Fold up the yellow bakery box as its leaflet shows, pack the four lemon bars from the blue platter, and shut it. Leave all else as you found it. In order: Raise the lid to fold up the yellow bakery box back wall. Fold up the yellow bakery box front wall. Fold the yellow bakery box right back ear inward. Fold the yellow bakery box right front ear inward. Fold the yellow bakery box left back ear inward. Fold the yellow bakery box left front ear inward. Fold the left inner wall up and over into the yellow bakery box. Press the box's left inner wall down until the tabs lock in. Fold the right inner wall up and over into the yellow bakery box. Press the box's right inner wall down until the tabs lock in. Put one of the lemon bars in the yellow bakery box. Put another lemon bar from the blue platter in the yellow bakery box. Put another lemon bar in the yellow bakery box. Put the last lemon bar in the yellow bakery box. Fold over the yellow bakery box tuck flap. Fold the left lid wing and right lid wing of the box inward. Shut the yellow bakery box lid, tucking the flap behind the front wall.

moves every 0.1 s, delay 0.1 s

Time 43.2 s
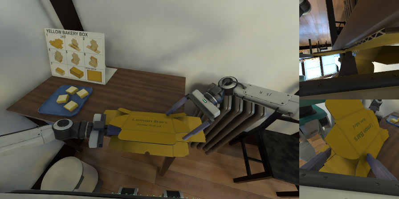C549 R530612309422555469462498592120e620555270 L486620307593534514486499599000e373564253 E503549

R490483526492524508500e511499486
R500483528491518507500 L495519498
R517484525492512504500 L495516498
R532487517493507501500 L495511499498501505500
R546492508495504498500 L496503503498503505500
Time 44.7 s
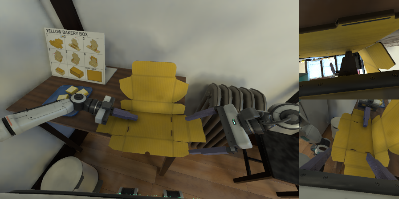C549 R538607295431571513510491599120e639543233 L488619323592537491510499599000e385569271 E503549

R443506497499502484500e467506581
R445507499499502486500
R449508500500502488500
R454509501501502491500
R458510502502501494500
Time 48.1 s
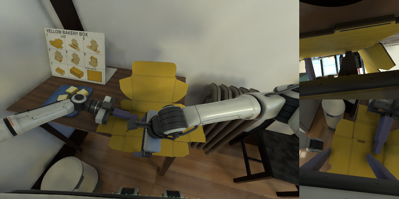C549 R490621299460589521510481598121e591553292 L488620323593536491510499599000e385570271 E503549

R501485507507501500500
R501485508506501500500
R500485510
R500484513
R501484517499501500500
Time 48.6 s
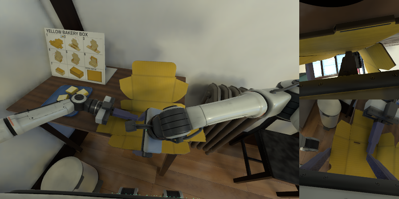C549 R490615300461588528510474596121e591551292 L488620323593536491510499599000e385570271 E503549

R501485521498501500461
R502489525496501501500
R502493528495501501460e506491499
R503499527e502493500
R502505523502500500500
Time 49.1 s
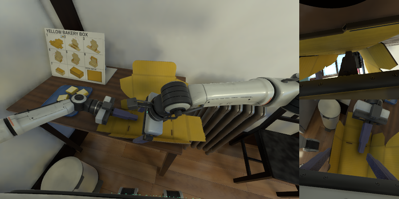C549 R491608310460589521511482598113e593545292 L488620323593536491510499599000e385570271 E503549

R502513519505500500460
R502517517506501499479
R502517514
R501517510
R501518509
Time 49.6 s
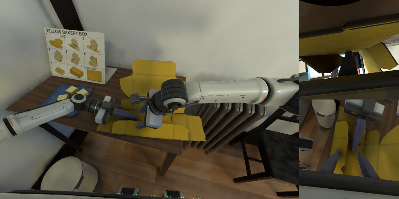C549 R492612317460588525511477597061e593547292 L488619323593536491510499599000e385570272 E503549

R501518508
R501517508502501499500
R501516507
hold
hold
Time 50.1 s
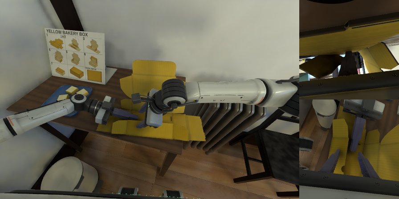C549 R492613318459588524510478597061e593548292 L488619323593536491510499599000e385570272 E503549

R501510504
R500505500502501499500
R500497492500501499500
R499489484498500500500
R498485477496500500500
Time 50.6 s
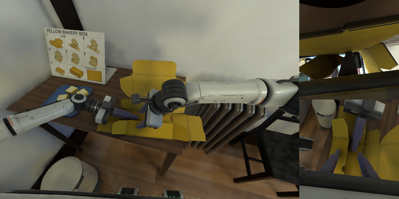C549 R492611315460589524511479597061e593546292 L488619323593536491510499599000e385569271 E503549

R498484473493500500494
R500484472491500501500
R505484472490500501477
R514484476490500503500
R524483482492500505479
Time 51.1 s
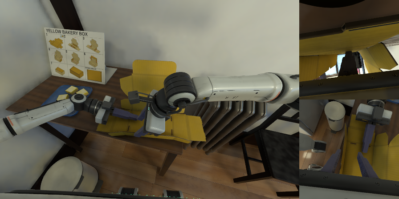C549 R493602300458590511511493599038e598543290 L488619323593536491510499599000e385569271 E503549

R538485491495499508500e550498468
R548488501498499511488
R554494510500500515500
R556500515501500517487
R556503518501500518500
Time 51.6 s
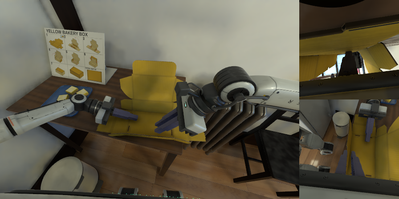C549 R513596298443582506511500599013e622545269 L488620323593536491510499599000e385570271 E503549

R556505520502500518500
R555505521502500518500
R551505522502500517500
R540508528502499515500
R529510534502499513500
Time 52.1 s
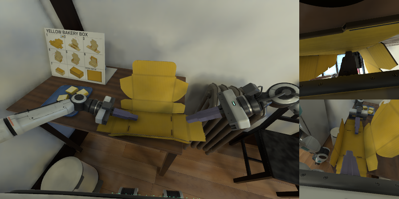C549 R543598308419558509512501599000e637547239 L488620323593536491510499599000e385570271 E503549

R520513537501500510500
R514515539501502508500e489515523
R508520538501508505500e490514518
R504525537501514503500
R500530532501520501500
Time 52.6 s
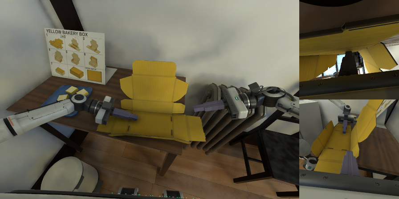C549 R555607329411542517519500598000e632558248 L488620323593536491510499599000e386570271 E503549

R497530528500522500500
R497524521500518500500
R498516513500512500500
R500508507500507499500
hold
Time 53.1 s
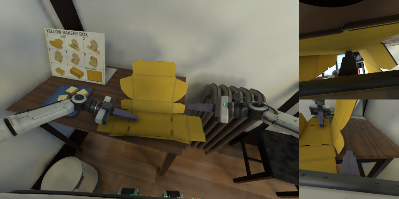C549 R554619340418540542546500589000e631562246 L488620323593536491510499599000e386570271 E503549

hold
hold
R495500500
R489500500
R481500498500499500500
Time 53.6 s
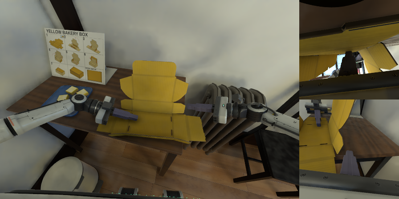C549 R554619341420541544548500588000e631562246 L488620323593536491510499599000e385570271 E503549

R477500493
R482500485500498501500
R489499476500497500500
R492497472500495500500
R490495473500492500500
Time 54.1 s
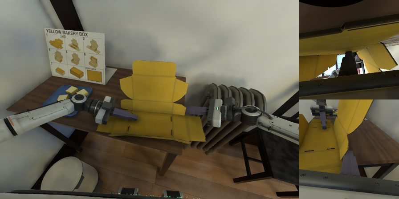C549 R545618334419541542545500589000e632562245 L488620323593536491510499599000e386570271 E503549

R483493477499491500500
R476492482499492500500
R470494489500494500500e496499513
R467497496500495501500
R468500503
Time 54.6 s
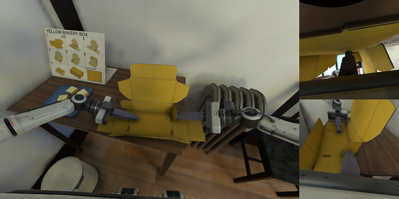C549 R532615323414541530533500595000e631560247 L488620323593536491510499599000e385570271 E503549

R471503509
R476505512
R481507514
R488506512
R494504508
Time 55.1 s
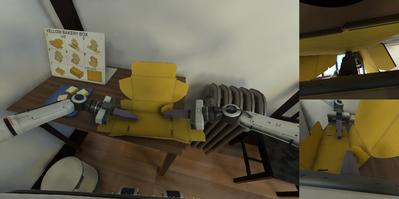C549 R520616327413540528531500595000e626564256 L488620323593536491510499599000e386570271 E503549

R498503504
R500501501
R505499497
R511497492
R523495488
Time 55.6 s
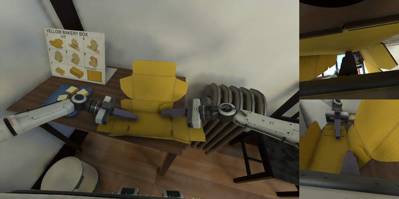C549 R519617329413540528531500595000e625565257 L488620323593536491510499599000e386570271 E503549

R534494485
R541497482500498499500
R541500478500495498500
R538501468499490497500
R533501457498487496500
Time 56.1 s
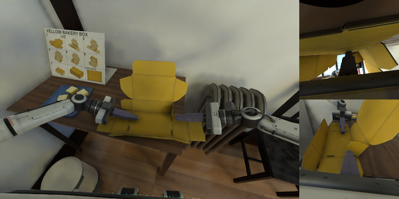C549 R537615319413542526528500596000e633559243 L488620323593536491510499599000e385570271 E503549

R525503449498488495500
R516506446499491495500
R505509447499494495500
R495509454499497495500
R484507473
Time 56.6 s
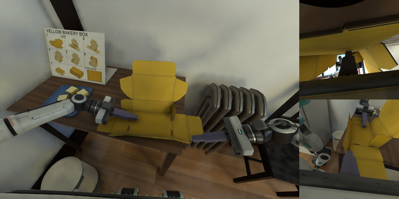C549 R548617292414550510511500599000e639547228 L488620323593536491510499599000e385570271 E503549

R479504493499500498500
R483502512
R490500525e496513520
R496498532e495512522
R497496533e494511522
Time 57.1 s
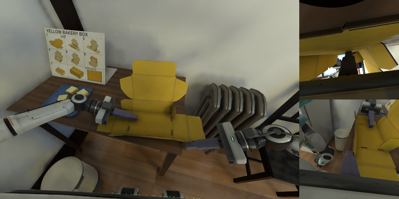C549 R540618290416553509511500599000e638550231 L488620323593536491510499599000e385570271 E503549

R491495531e493511523
R482494529
R474495522
R469497515
R467500506
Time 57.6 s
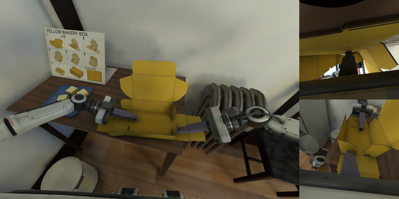C549 R533616305416553508510500599000e634556244 L488619323593536491510499599000e385570271 E503549

R468502499
R472504493
R478505490
R486505491
R492503493
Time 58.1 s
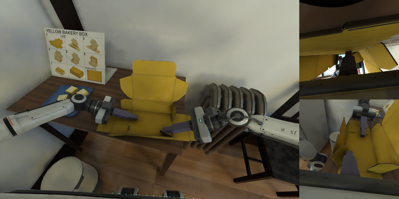C549 R517617303416553509511500599000e629560252 L488619323593536491510499599000e385570271 E503549

hold
hold
R504499504
R511498508500500500510
R524497511500500500507
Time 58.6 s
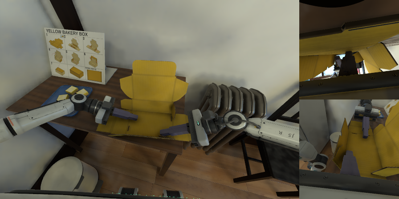C549 R516617303416553509511500599000e630560252 L488619323593536491510499599000e385570271 E503549

R534495511500500500519
R538490506
R536485501499500498525
R527474501499500495500
R514465505499500494526
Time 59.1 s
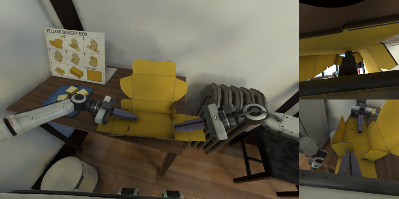C549 R535611306417555509511500599025e635552242 L488619323593536491510499599000e385570271 E503549

R492469508499502492500e499484512 L498508499
R471479509499504490500 L496503500
R456493509498504489500 L488494504500500503500
R451506509498504490500 L478485507e492485500
R456518507499504492500 L463482512500501502500e490482497
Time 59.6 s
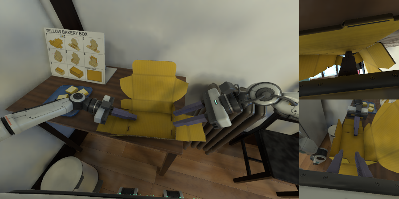C549 R523600310428569511516500599040e629549259 L485617324592538491510500599000e383566271 E503549

R464526505499503493500 L450487515e491486495
R474531504499502495500 L447491518500498501500e492490495
R483532503499501496500 L453496521500495500500e495494497
R491528501 L471502527500490500500
R495522501500500499500 L489509533500485501500
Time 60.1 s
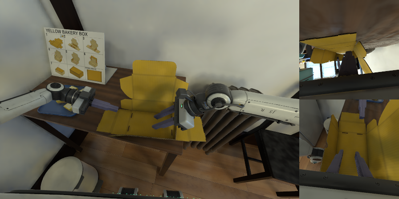C549 R508613312436576512519501598040e619553271 L462612332591540493507500600000e380561269 E503549

R499518500 L500513536500481501500e502512495
R500515501 L504513535500480500500e503515494
R500511500 L504511526500484500500e502512495
R501509499 L503507517501490500500e502508497
R501510499 L502504509500495500500e501505498
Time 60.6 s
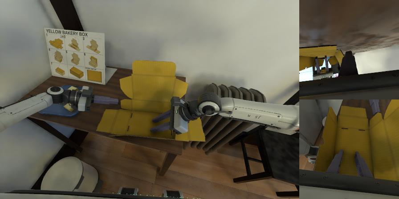C549 R507621313436576513519500598040e617557273 L460618350589541521477500597000e381566267 E503549

hold
hold
hold
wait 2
L500502501
hold
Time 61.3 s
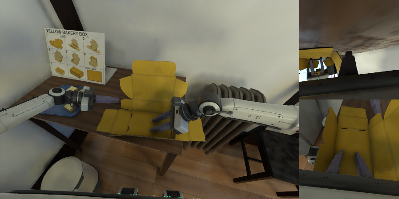C549 R507620313436576513519500598040e617557272 L461618352588541525473500596000e381568267 E503549

hold
hold
L504501500
L510501498
L517501493
L520501487
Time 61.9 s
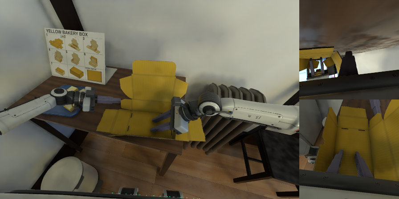C549 R507620313436576513519500598040e617557272 L465619350588541525473500596000e381568267 E503549

L513500481500501500500
L506499475500503500500
L503497471500506500500
L505494471500508500500
L512493474500508500500
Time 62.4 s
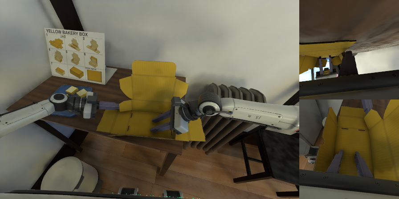C549 R507620313436576513519500598040e617557272 L469618338589541520478499598000e378566262 E503549

L520493478500508500500
L526494484499507499500
L531496490499505499500e507502512
L532500497
L531503502500501500500
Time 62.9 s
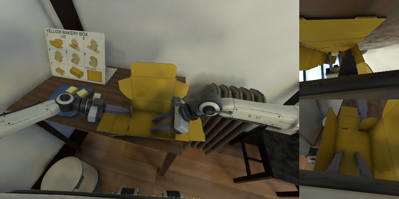C549 R507620313436576513519500598040e617557272 L482615329591541510490500599000e378566263 E503549

L526505507
L520507510
L513506509
L508504507
hold
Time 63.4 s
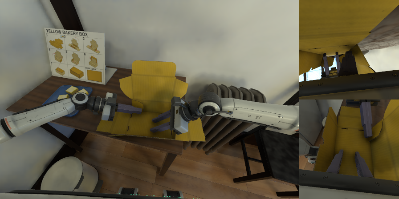C549 R507620313436576513519500598040e617557272 L493617332591540509490500600000e385570270 E503549

hold
L494500498
L487497494
L474495492
L463494492
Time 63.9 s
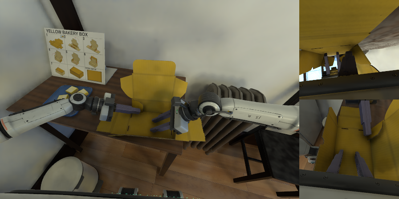C549 R507620313436576513519500598040e617557272 L490616331591541509490500600000e384569269 E503549

L457497490500502501500
L455499486500505502500
L456501476500510503500
L459501464500513504500
L465503455500512505500
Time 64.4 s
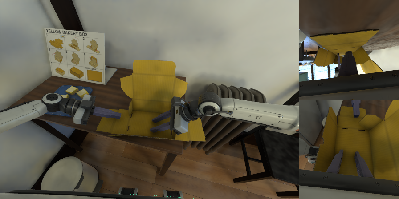C549 R507620313436576513519500598040e617557272 L466615321590544501500499600000e374562258 E503549

L473506450499509506500
L485509449499506505500
L496510454500503504500
L509508470500501503500
L519504488
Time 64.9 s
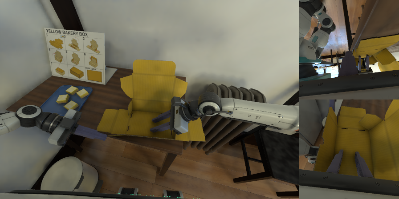C549 R507620313436576513519500598040e617557272 L456618296585552491511499599000e367550245 E503549

L519502507
L515500522e506512518
L510498530e508513522
L509495532e509513521
L514494528e510514520
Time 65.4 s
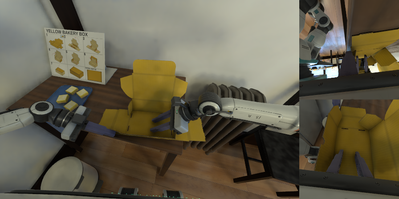C549 R507620313436576513519500598040e617557272 L465618303585552490512500599000e369554251 E503549

L522493524
L530494516
L533496509
L533499500
L531502494
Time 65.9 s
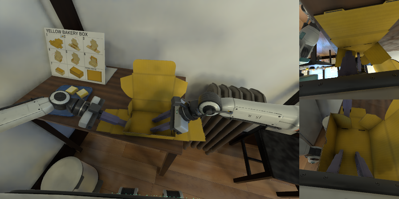C549 R507620313436576513519500598040e617557272 L479615312584553490512500599000e375561261 E503549

L526505488
L519506486
L512506489
L507504493
L503502496
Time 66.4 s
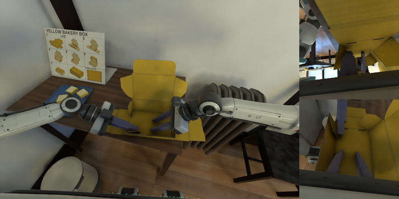C549 R507620313436576513519500598040e617557272 L490617306584553491511499599000e378564264 E503549

L500501500
L495499505
L489497510500500501510
L477495515500500501507
L466495517501501500513
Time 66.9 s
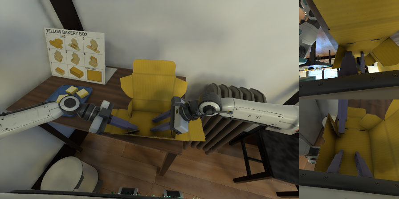C549 R507620313436576513519500598040e617557272 L487616308584553491511499599000e378563264 E503549

L460496512506507502500
L461497506513514504522
L467495505521523507500
L472494506528531509532
L474492508532536511500e504489514
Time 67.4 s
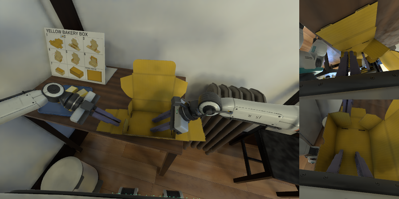C549 R507620313436576513519500598040e617557272 L468613313577562484537477590016e375559262 E503549

L475492508534537511513
L475492508534537511500
L474493508533536512500
L473494509530533513500
L473499509525529514500
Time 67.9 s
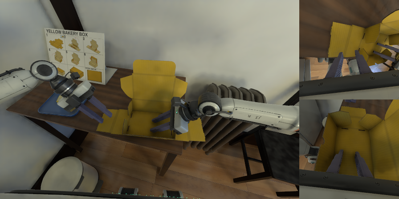C549 R507621313436576513519500598040e617557272 L452609318547588489588455513040e375553265 E503549

L471507511516520518500
L468514512508510521500
L468518513504503522500
L470518513503500521500
L478515510502500517500
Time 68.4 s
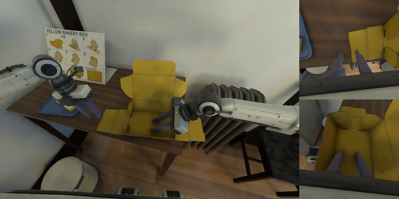C549 R507621313436576513519500598040e617557272 L435615324510599499599490489040e377552270 E503549

L486510506501500511500
L493505503
hold
hold
hold
L500503500500500501500
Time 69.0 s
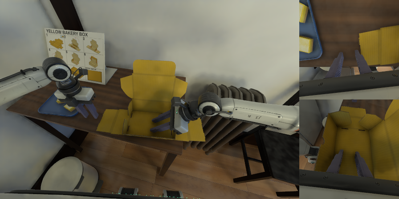C549 R507621313436576513519500598040e617557272 L432618326501600501599500489040e379553272 E503549

L500506500
L501511500499500501500
L502514500499500501500
L502512500500500501500
L501508500500500501500e501499502
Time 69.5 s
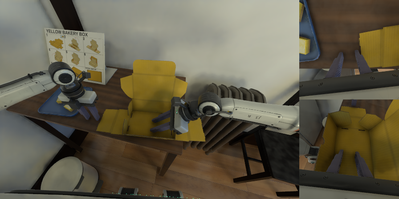C549 R507621313436576513519500598040e617557272 L432623325498600500599502489040e380555272 E503549

L502504500
L503504500
L506504500
L509504500
L510504499
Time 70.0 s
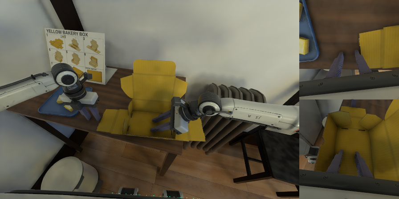C549 R507621313436576513519500598040e617557272 L433623325497600500599503489039e380554273 E503549

L509504499
L506502499500500498500
L505499500499500496500
L505494500499500490500
L507487500499500484500
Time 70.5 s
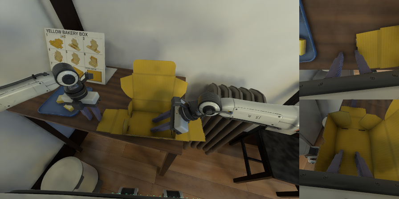C549 R507620313436576513519500598040e617557272 L435622325503600499599497489039e380554272 E503549

L511484499500500481500
L515484499500500481500
L519489499500500485500
L523495498500500491500
L527503498
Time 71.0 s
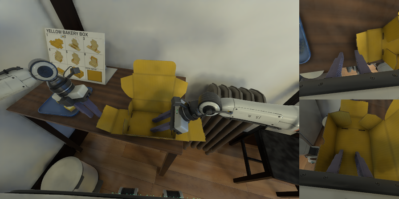C549 R507621313436576513519500598040e617557272 L439615325528596500596472490038e375552266 E503549

L527510497499501498500
L521507498
L517501499
L515491499501499500500
L515483499503499500500
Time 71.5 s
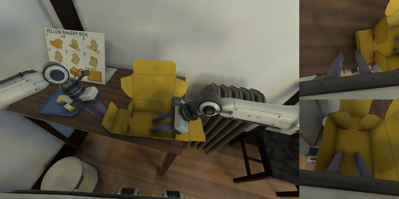C549 R507621313436576513519500598040e617557272 L450617323531595499595469490039e378555270 E503549

L518481499504499499500
L521482499503499499500
L524483499502500499500
L526486498
L527491498e511498516
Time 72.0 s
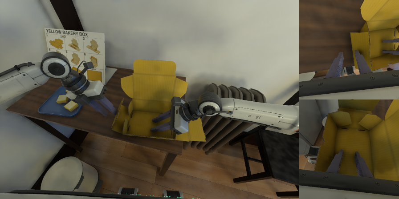C549 R507621313436576513519500598040e617557272 L461607322531595504595470489040e380554273 E503549

L526495498
L519498499500500500500
L512500500
L506501501
hold
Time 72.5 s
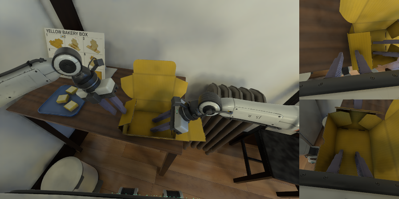C549 R507620313436576513519500598040e617557272 L471604321531595504594469489040e386554280 E503549

hold
hold
L494503502
L487504502
L478507503
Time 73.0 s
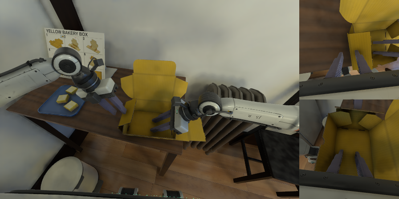C549 R507620313436576513519500598040e617557272 L470604321532595504594469489040e386554280 E503549

L471512504
L467517504499500501500
L467520504498500501500
L468520504497500501500
R500509499499500499506 L469518504497500501500
